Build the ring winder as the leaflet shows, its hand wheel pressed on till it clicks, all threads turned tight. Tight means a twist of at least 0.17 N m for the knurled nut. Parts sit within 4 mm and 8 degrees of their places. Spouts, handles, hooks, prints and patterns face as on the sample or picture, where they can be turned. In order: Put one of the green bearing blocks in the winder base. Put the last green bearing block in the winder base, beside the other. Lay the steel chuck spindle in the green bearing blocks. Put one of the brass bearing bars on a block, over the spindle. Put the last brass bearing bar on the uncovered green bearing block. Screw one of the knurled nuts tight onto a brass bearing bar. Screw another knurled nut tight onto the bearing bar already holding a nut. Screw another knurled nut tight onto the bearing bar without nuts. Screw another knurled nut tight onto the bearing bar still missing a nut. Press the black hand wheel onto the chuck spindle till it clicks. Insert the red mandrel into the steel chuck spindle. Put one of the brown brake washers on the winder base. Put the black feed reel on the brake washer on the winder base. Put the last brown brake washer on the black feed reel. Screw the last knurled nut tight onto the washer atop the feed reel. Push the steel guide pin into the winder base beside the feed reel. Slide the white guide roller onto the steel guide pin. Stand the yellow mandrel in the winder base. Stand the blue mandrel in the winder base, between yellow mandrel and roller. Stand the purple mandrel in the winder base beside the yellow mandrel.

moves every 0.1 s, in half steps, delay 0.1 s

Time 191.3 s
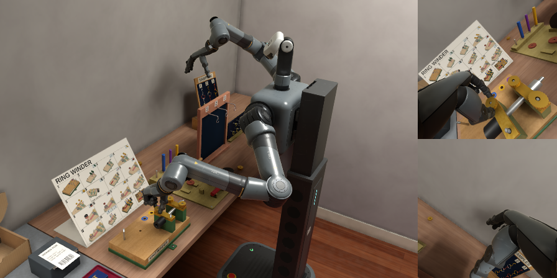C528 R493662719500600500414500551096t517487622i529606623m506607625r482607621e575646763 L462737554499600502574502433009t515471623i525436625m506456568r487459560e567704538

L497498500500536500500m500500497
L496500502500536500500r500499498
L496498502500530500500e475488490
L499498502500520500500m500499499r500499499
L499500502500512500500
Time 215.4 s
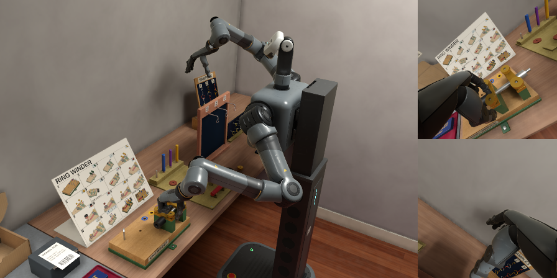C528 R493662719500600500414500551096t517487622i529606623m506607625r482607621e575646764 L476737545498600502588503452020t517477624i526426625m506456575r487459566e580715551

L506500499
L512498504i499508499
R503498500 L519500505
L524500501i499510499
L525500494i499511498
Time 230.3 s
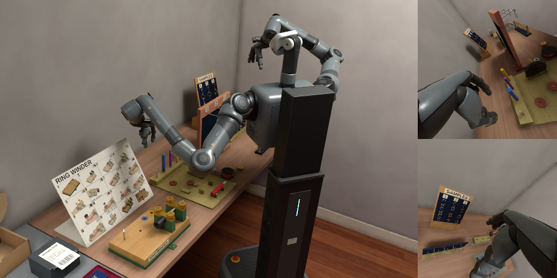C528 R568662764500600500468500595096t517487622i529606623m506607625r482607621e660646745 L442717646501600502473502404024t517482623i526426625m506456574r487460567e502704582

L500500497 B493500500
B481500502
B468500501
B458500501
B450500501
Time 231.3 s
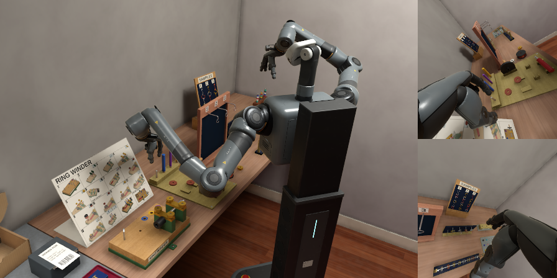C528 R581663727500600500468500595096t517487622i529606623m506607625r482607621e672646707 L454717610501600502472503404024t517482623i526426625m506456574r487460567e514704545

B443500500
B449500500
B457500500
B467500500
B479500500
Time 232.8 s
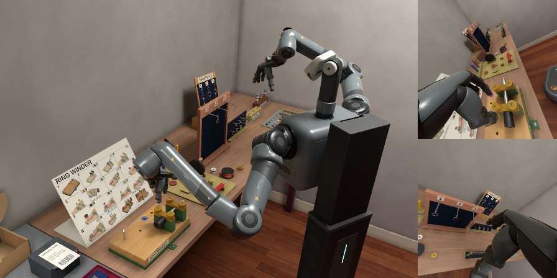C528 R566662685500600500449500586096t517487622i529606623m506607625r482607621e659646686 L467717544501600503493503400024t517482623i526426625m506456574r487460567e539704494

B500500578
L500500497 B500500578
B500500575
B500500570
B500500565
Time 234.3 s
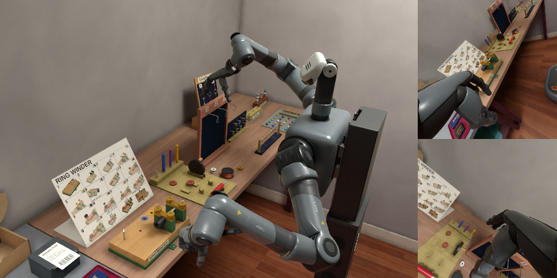C528 R514662645500600500413500549096t517487622i529606623m506607625r482607621e595646692 L500717473499600503544503410024t517482623i526426625m506456574r487460567e587704466

hold
hold
Rr500495501
Rr502473499
Rr505441478
Rr504441453
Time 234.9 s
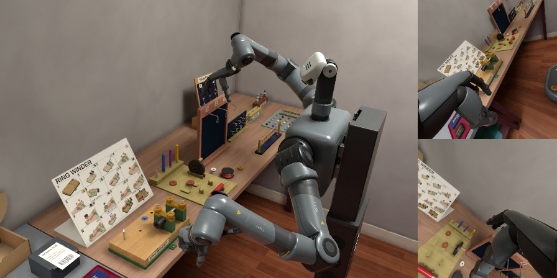C528 R514662645500600500413500549096t517487622i529606623m506607625r484589622e595646692 L500717473499600503544503410024t517482623i526426625m506456574r487460567e587704466

Rr502465448
Rr500491467
Rr500499491
Rr500500497
R500504500t500502500i500499500m500499500
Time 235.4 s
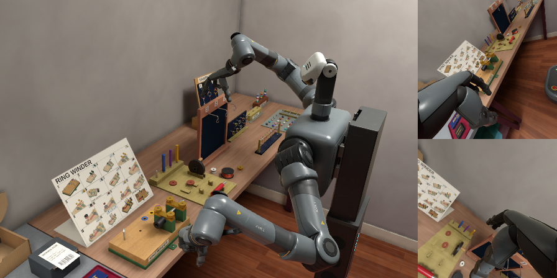C528 R514662645500600500413500549096t517487622i529606623m506607625r487540569e595646692 L500717473499600503544503410024t517482623i526426625m506456574r487460567e587704466

R496514502t500506502i500497501m500497501r500500497
R494530505501502498500t500501500i500499500m500499500r500500499
R488554509504504498500i500501500
R481574511504504498500
R477588513504504498500t500499500
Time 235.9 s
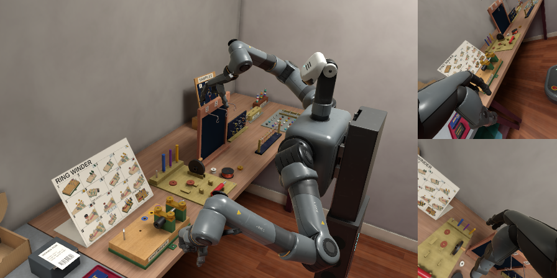C528 R512671647501600502414500551096t517488622i529605624m506606625r487540566e595648693 L500717473499600503544503410024t517482623i526426625m506456574r487460567e587704466

R477594513504504498500
R477598513504504498500
R476598514506506499500
R477596513506506499500
R477596513504504498500
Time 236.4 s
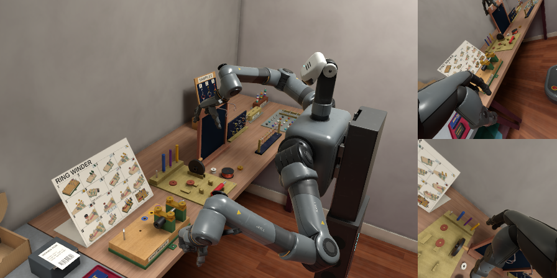C528 R506698650504600506416500554096t517488622i529606624m506606625r487540566e593658693 L500717473499600503544503410024t517482623i526426625m506456574r487460567e587704466

R476596514505504496500
R478596516507506498500
R477598513506506499500
R479594511504504498500
R480586513504504498500e484544488
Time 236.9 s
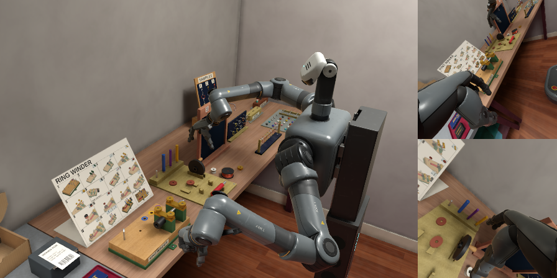C528 R500725654507599511419499558096t517488622i529606624m506606625r487540566e588668691 L500717473499600503544503410024t517482623i526426625m506456574r487460567e587704466

R484568511504504501500
R490546507
R495524504
R499510502500500500500
hold
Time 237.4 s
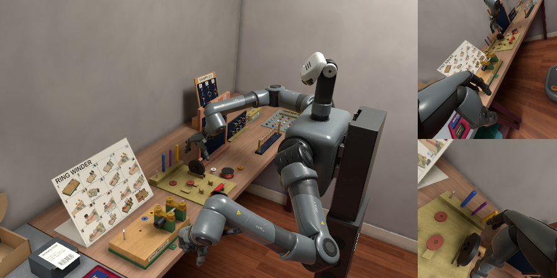C528 R497739656508599513420498560096t517488622i529606624m506606625r487540566e584676689 L500717473499600503544503410024t517482623i526426625m506456574r487460567e587704466

hold
R500508500
R500518500
R500526500
R500530500
R500532500
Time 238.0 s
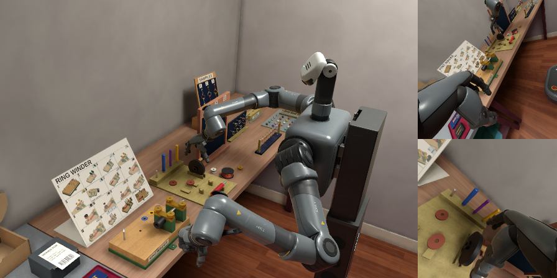C528 R497743656508599513420499560096t517488622i529606624m506606625r487540566e584677688 L500717473499600503544503410024t517482623i526426625m506456574r487460567e587704466

R500530500
R500530500
R500530500
R500526500
R500520500
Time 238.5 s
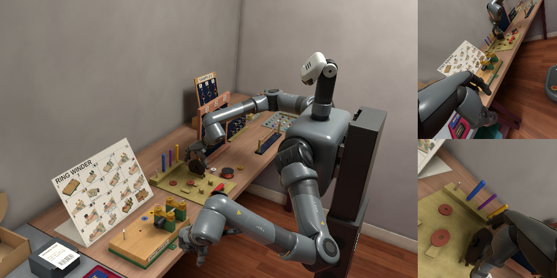C528 R497751656508599513420499560096t517488622i529606624m506606625r487540566e584681687 L500717473499600503544503410024t517482623i526426625m506456574r487460567e587704466

R500512500
hold
hold
Rt500503501i500498501m500497500
Rt500508501i499492501m500492500
Rt500512501i499489501m500488500
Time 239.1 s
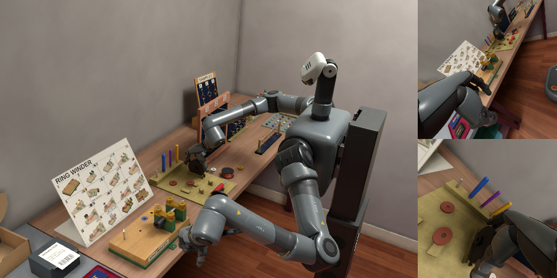C528 R497754656508599513420499560096t517488622i529605624m506605625r487540566e583682686 L500717473499600503544503410024t517482623i526426625m506456574r487460567e587704466

Rt500511500i499488500m500488500
Rt500509500i499489500m500488500
Rt500507501i500497500m500498500
Rt501524501i499489502m500493500r500501498
Rt503541497i499481501m500487498r500500497
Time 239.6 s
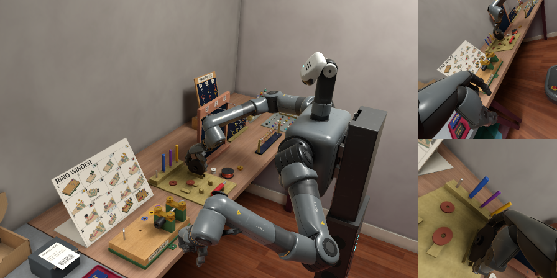C528 R497754656508599513420499560076t516498623i528594624m506589625r487540566e583682686 L500717473499600503544503410024t517482623i526426625m506456574r487460567e587704466

Rt503545494i498476500m500483497r500500497
Rt504544493i498471499m500485497r500500497
Rt505544491i497468498m500491498r500500497
Ri497467498r500500497
Rm500499500r500500497
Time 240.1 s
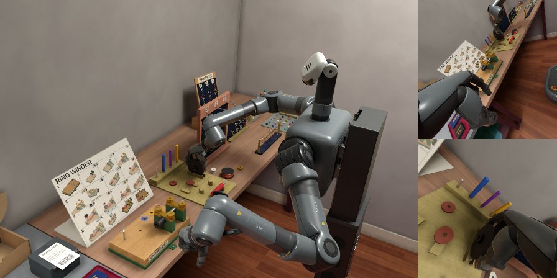C528 R497754655508599513420499560062t515505624i528598624m506570621r487540562e583682686 L500717473499600503544503410024t517482623i526426625m506456574r487460567e587704465

R496500505t505539493i497467499m500501501
R496488505t505534495i498472500m500504501r500501497
R498474503t504528497i498475501m500506502
R498454496t504523498i498477501m500507501
R501444483t504520498i498478501m500506501r500501499
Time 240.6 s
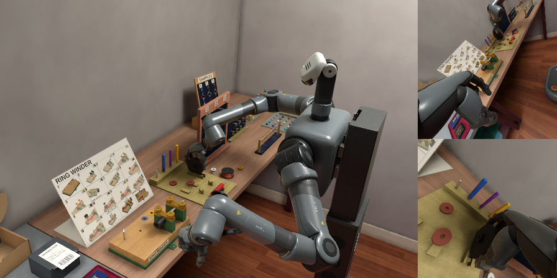C528 R497752656508599513420499560063t515506624i528599623m506572622r487541558e583681687 L499717473499600503544503410024t517482623i526426625m506456574r487460567e587704466

R498456448t504519499
R493478411t504523498i497474501m500501500r500501499
R491494394501502498500t504527498i497473501m500498500e443518449
R489500390t504532496i497471500m500495499
R492502393t504534496i497470500m500495499
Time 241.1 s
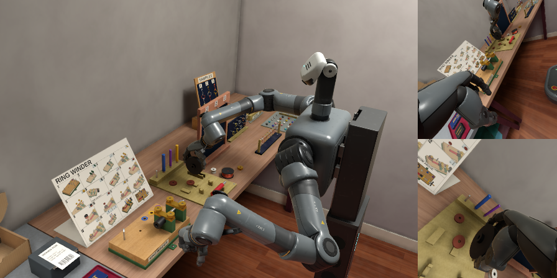C528 R495743639508599513420499560066t517505624i528598624m506578623r486542556e575680680 L500717473499600502544503410024t517482623i526426625m506456574r487460567e587704466

R493500394498500499500t504536494i497467499m500494498
R492500393t504534495i497469500m500497500e448498427
R492500393t504532496i497471500m500499500e450490421
R492500393t505528497i497473501m500502501e455490417
R492500395498502499500t505525498i497474501m500504501e458484410
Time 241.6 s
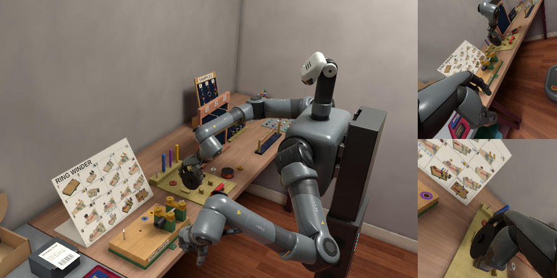C528 R493744610509599513421500561062t515506624i528599624m506571622r486542556e560681661 L500717473499600502544503410024t517482623i526426625m506456574r487460567e587704466

R493500401t505522498i497476501m500504501e467486412
R494498412t504521499i497476501m500503501
R496500439t503522498i497475501
R498498463t502524498i497472500e492494464
R498498483t503529497i497471500m500497499e497490485
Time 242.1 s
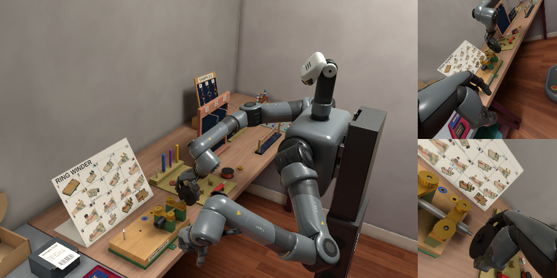C528 R491744585510599512421500562065t518505624i528598624m506576624r486542556e552679639 L500717473499600503544503410024t517482623i526426625m506456574r487460567e587704466

Rt503530497i497470500e498494496
hold
Rt504529497i497473500
hold
Rt504527497i497474500m500501500
R500498500
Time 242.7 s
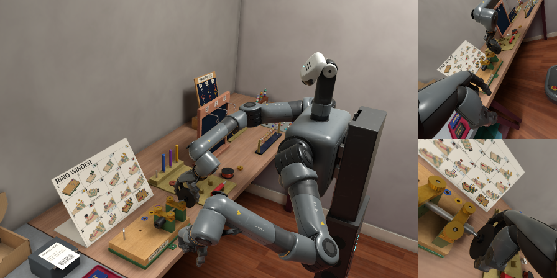C528 R490744583510599512421500561064t517505624i528598624m506573623r486542556e551677637 L500717473499600503544503410024t517482623i526426625m506456574r487460567e587705465

R497498498502500501500t504526497i497475500m500502500
R495498494t504526498
R495498491502498501500t504525498
R495498491t503524498
R496498492e497492485
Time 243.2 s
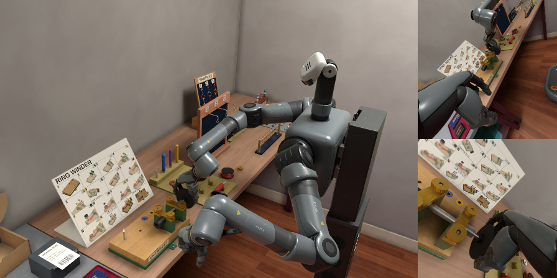C528 R489744581509599513421499561065t517505623i528598623m506575623r486542556e551677635 L500717473499600503544503410024t517482623i526426625m506456574r487460567e587705465

R496498492e497490485
R495498491i497476501m500501501e499492489
R496498489i497476501e498496486
R495498491t503524498i497476501m500501500e498494486
R495498491e498492486
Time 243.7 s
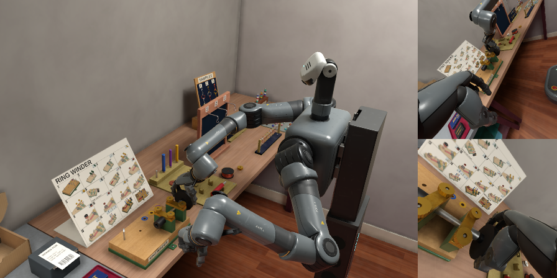C528 R488744579509599513421499561065t517505623i528598624m506576624r486542556e551675631 L500717473499600503544503410024t517482623i526426625m506456574r487460567e587704466

R498498493i497475501
Rt504524498i497473500m500499500
Rt505525498i497472500
hold
Ri497475501
hold
R496498495t504524498m500501500
R493498487
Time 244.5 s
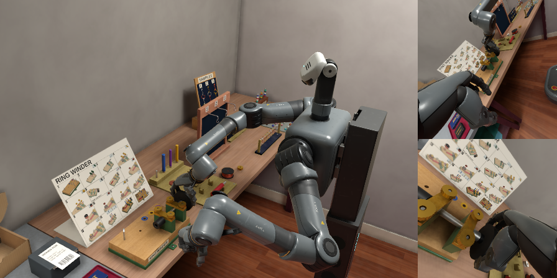C528 R487745578509599513420499561065t516505623i528598624m506575623r486542556e550675629 L500717473499600503544503410024t517482623i526426625m506456574r487460567e587704466

R491496483
R489496479t507526498i497473500m500499500
hold
R492496481t506529498i498478500 L499504494
R492498481
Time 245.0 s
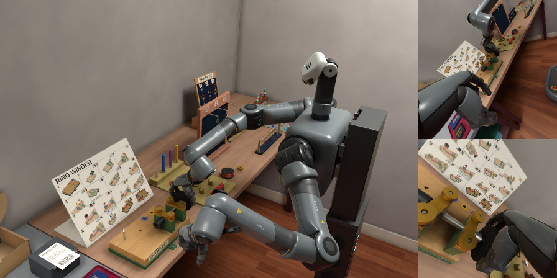C528 R486744577510599514421499562065t512504623i528597624m506575623r486542556e551675626 L500717474499600502543502410024t517482623i526426625m506456574r487460567e587704466

hold
Rt508526498i498479500m500501500
R495496484t509524499i498479501m500502500
R493496480t509523499i498480501 L496502495
R490496477
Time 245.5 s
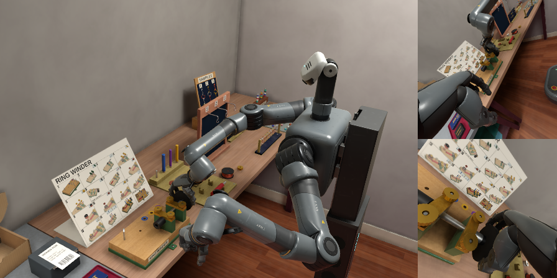C528 R486745577510599514421499562064t508505623i528597624m506575623r486542556e551675625 L500717474499600502544502410024t517482623i526426625m506456574r487460567e587704466

R490496474t509524499i498479501
Rt510525499 L497504498
R488498476t510525499m500499500
Ri498478501
R490496474t511527499
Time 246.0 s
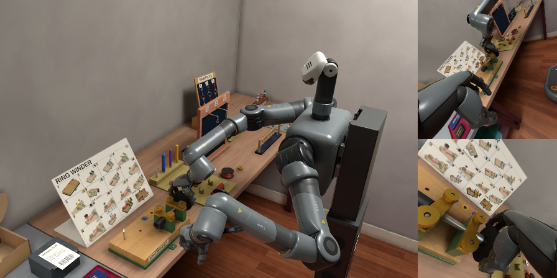C528 R485745576510599514422499563064t507505622i528597624m506576623r486542556e551675624 L500717474499600502544502410024t517482623i526426625m506456574r487460567e587704466

Rt511528498
Ri498478500m500498499
R495498484t511530497i498477500
R502498494t511529498
R502496497m500498500 L496504492
R501496496t509527498i498477501m500499500
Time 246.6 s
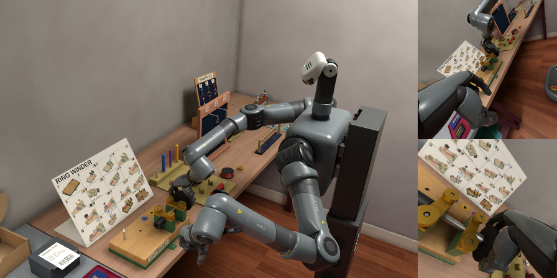C528 R486745576509599513422499562064t508506623i528597624m506576623r486542556e550675626 L500717474499600502544503410024t517482623i526426625m506456574r487460567e587704466

R501498496 L500500500
R499498494t507526498i498478501
R499498494 L497502500
Rt505525498m500500501 Lt500502501i500497501m500500502
L498500499t500509502i501488502m500497516
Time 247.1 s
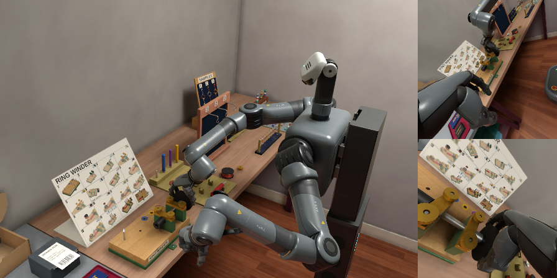C528 R486744577509599513421499561064t510506623i528598624m506576623r486542556e550674627 L500717473499600503544503410024t517482623i526426625m506456574r487460567e587704466

Lt500520501i502480501m500484536
Lt500526498i503474498m500453545
Lt501522497m500442533
L501500498i501488497m500457513
R499498494t504525498i499478501m500499499 Lm500476501
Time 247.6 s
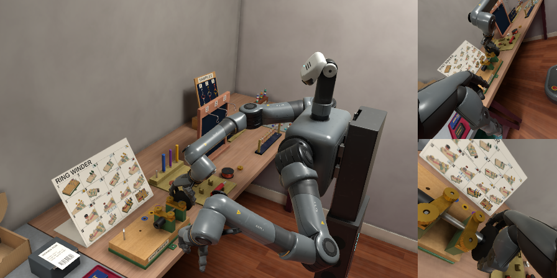C528 R486744577509599513421499561065t510506623i528598624m506576624r486542556e550674627 L499717473499600503544503410083t517507623i529399625m506417624r487460567e587704465

L501500498m500491499
R500498500500500500500
hold
Rt503525498i499477501
hold
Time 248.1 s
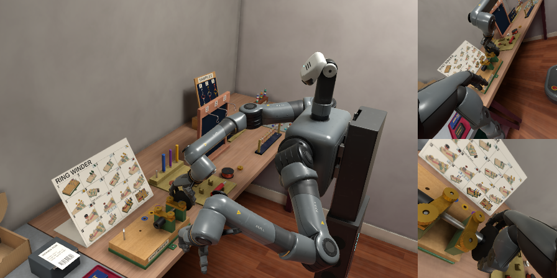C528 R486745577509599513421499562064t509506623i528598624m506576623r486542556e550674627 L500717473499600503544503410096t517513622i529394623m506393624r487460567e587704466

hold
R501500498t501512500i500489501
Rt501500500i500500501
Rt500499500i500501500m500501500
Rt500498500i500501500m500502500
Rt500498500i500501500m500503500
Rt500498500i500502500m500503500
Rt503493501i500503501m500515501r500499504
Rt505489500i500503500m500528500r500498506
Rt506488499i500504499m500531499r500498508
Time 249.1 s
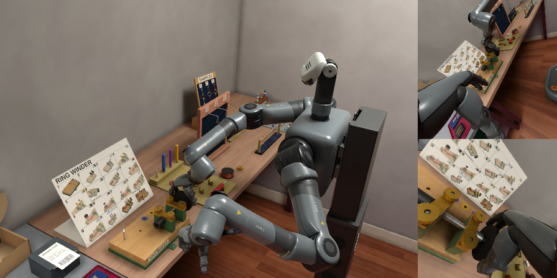C528 R486745576509599513421499561075t509501623i529603624m506582624r487542557e550674627 L500717473499600503544503410096t517513622i529394623m506393624r487460567e587704466

R499500502t505493499m500515499
Rm500501501r500500504
Rt502499500
Rm500497501r500500502
hold
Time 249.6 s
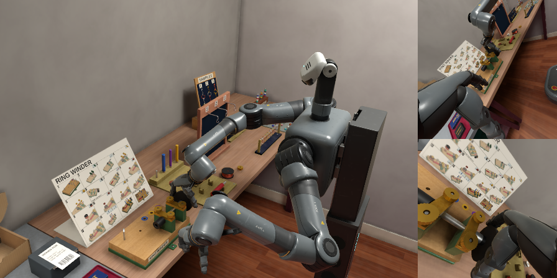C528 R486745576509599513421499561096t516490622i529603624m506606625r487540566e550674627 L500717473499600503544503410096t517513622i529394623m506393624r487460567e587704466

hold
Ri501505498
hold
hold
Ri500502499
hold
Ri500501500
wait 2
Ri500499500
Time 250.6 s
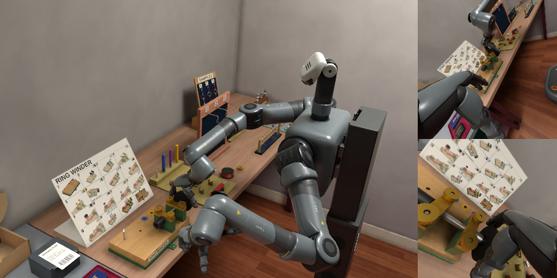C528 R486745576509599513421499561096t517489622i529605624m506605625r487540567e550674627 L500717473499600503544503410096t517513622i529394623m506393624r487460567e587704466

hold
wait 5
L500492500
L500480500500498500500
L492470517500496500500t500495501i499510501m500506500
L477464543500494500500t500490501i498516501m500512500
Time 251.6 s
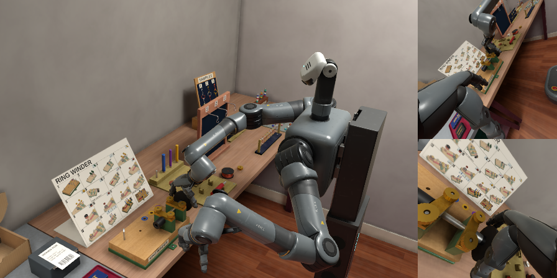C528 R486745576509599513421499561096t517489622i529604624m506605625r487540567e550674627 L500715473499600503544503410096t517513622i529394623m506393624r487460567e586704465

L462468569500492500500t499489501i499515501m500512500
L454480586500490500500t499487500i499513500m500512500
R500492500 L448488594500490500500t500486500i499513500m500512500
R500478497 L447492595500492500500t500487500i499512500m500512500
R498462496e497466500 L447494598500492500500t500486500i499511500m500512500
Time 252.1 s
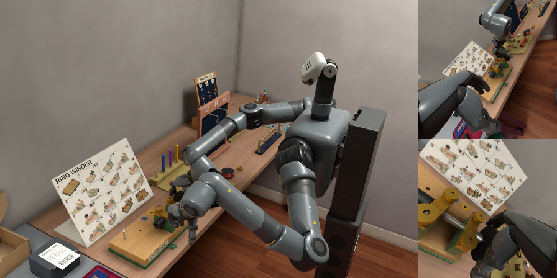C528 R486744576509599513421499561096t517489622i529604624m506605625r487540567e550674627 L489708492500600502551502414066t517496623i527416625m506410624r487460567e578702463

R500446497e496450502 L447494598499490502500t500488500i500505500m500512500e445476493
R501434498e498442506 L447494598500490503500t500495500i500501500m500507500e441470495
R502428501e500434500 L447492598502492501500t501492499i500506499m500504499r500500499
R509428515499502502500e504432518 L448492597502492501500t500501500i500502500m500502500r500501500
R519428540e507446553 L447494595500490503500t500499500i500501500m500501500r500501500
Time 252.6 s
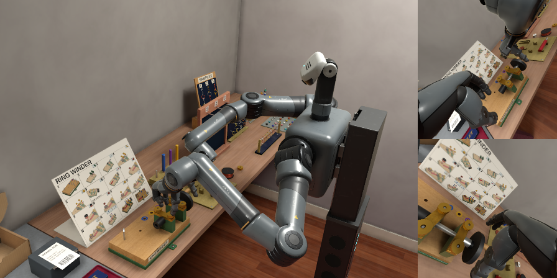C528 R486729576509599513421499561096t517489622i529604624m506605625r487540567e550661627 L475706519500600502558501418039t517481623i526426624m506425624r487460567e560695462

R533438566497504500500e512460580 L447494601500490503500t501485497i499507499m500509498r500500499
R541454585497506500500 L451494603500490500500t500499500i500499500m500501500r500499500
R545466595499506502500 L461500603500490500500t500494500i500503500m500503500r500499500
R547472597500506500500 L478510604500490503500t499507502i500496501m500497502r500500501
R548474595500506500500 L504524599500490503500m500498501
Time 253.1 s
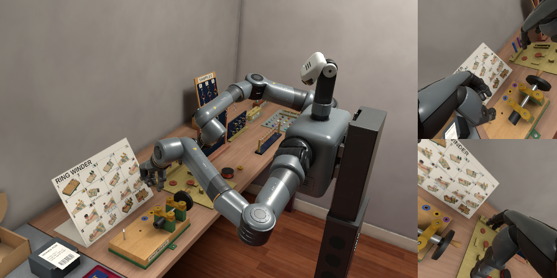C528 R495714594507599511424498564096t517489622i529604624m506605625r487540567e555649649 L462705546501600501565500424029t517475623i526430624m506429624r487460566e539679466

R548474595500506500500 L530536592502490501500
R550474596498506499500 L552544583502490501500
R550472596498504499500 L564550577502490501500
R548472595500504500500 L568550573502490501500
R546474594500506500500 L566550571502490501500
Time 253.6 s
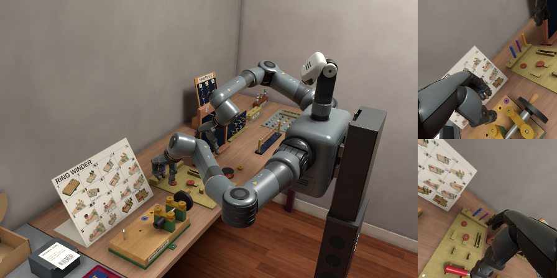C528 R508706620507599509427499568096t517489622i529604624m506605625r487540567e570643673 L471716571500600500572500431035t517479624i526428625m506427625r487460567e528672472

R546474594500506500500 L567550570500492500500
R548474595500506500500 L569550571501492498500
R548474595499506502500 L568550573500492500500
R546472594 L568548573500492500500
R546472594498504499500 L567548570500492500500
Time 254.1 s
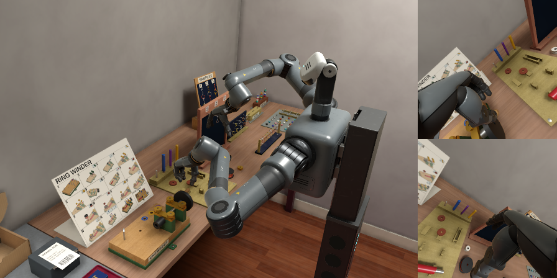C528 R521699646505600508430498572096t517489622i529604624m506605625r487540567e596640690 L490730590500600500578500437035t517479624i526428625m506427625r487460567e520693484

R546472594498506499500 L569550568500490500500
R546472594499506502500 L567550570500490500500
R548472595499506502500 L567550570500492500500
R549472593 L566548568500492500500
R548474592499504502500 L561544562500492500500
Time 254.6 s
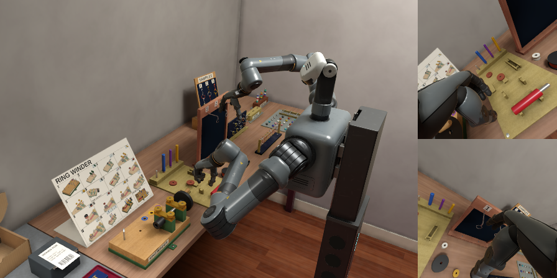C528 R534691672505600506434499575096t517489622i529604624m506605625r487540567e626640696 L509743610500600500583500444035t517479624i526428625m506427625r487460567e518713507

R546472594499506502500 L549536548500494500500e508530562
R546472594499506502500 L531524532e505516539
R545472593499506502500 L517514518501498498500e506508522
R546472591
R548472592500504500500
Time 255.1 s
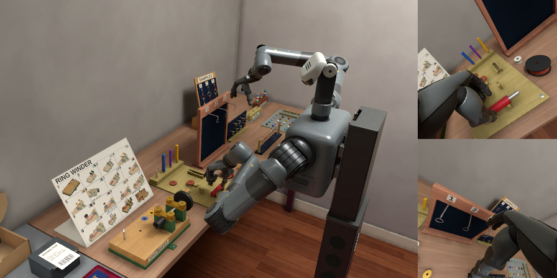C528 R547684698504600504437499578096t517489622i529604624m506605625r487540567e650641690 L520752621500600500586500449035t517479624i526428625m506427625r487460567e520721521

R548472592499506502500
R546472594499506502500 L500500500
R546474594499506502500
R544490590499506502500
R541516587500506503500
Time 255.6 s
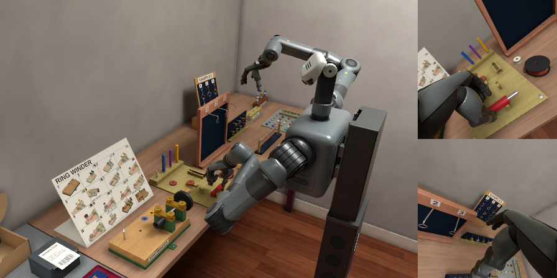C528 R562676727503600502442500581096t517489622i529604624m506605625r487540567e661641684 L520752622500600500586500449035t517479624i526428625m506427625r487460567e520721521

R532550570500506503500
R521582541499508502500
R509602517499508502500
R501608506499506502500
R497604500499504502500
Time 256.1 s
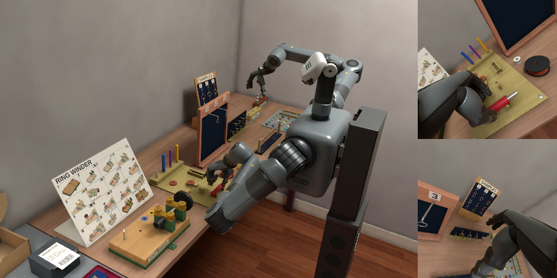C528 R568692740501600501446500584096t517489622i529604624m506605625r487540567e663642683 L520752622500600500586500449035t517479624i526428625m506427625r487460567e520721521

R498594499499504502500
R498576499
R500550500500502503500
R501526498
R501508498
